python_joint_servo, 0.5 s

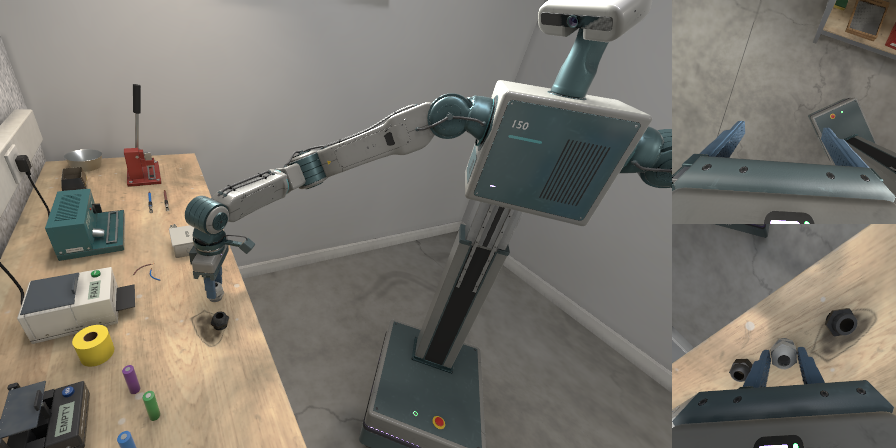R joints 10 58 76 56 -92 61, 479 -675 37, 0 0 -100, 95 30 0, 38. L joints -9 109 134 -90 57 18, 420 388 265, 25 -8 -96, -50 -86 -6, 110. Torso joints 834. Camera 989 -265 644, -82 -20 -53, -31 94 12
right.servo_j([0.176, 1.004, 1.328, 0.982, -1.611, 1.063])
right.gripper.move(0.038)
left.servo_j([-0.152, 1.909, 2.345, -1.579, 0.994, 0.307])
left.gripper.move(0.110)
torso.move(0.834)

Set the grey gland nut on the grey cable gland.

right.servo_j([0.177, 0.995, 1.320, 0.970, -1.609, 2.261])
right.gripper.move(0.024)
left.servo_j([-0.163, 1.932, 2.344, -1.572, 0.972, 0.310])
